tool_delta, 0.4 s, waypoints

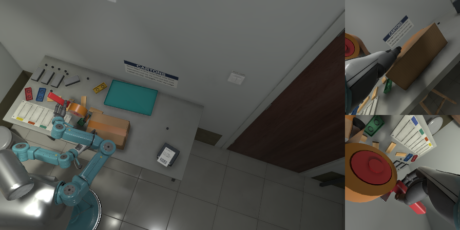R -543 1427 690, 20 -6 98, -71 68 18, 16, tips 15 32 124, 22 63 125, 4 63 125. L -424 1686 505, 19 92 34, -44 39 -81, 30, tips 56 -104 74, 26 -143 97, 5 -153 101. Base. Camera 1758, 7 91 40, 100 -8 0

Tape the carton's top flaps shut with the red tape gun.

R477548492495502482486t494525489i498482493m501489495 L500500500500500501499t501500500i500500501m500500500 B500500500
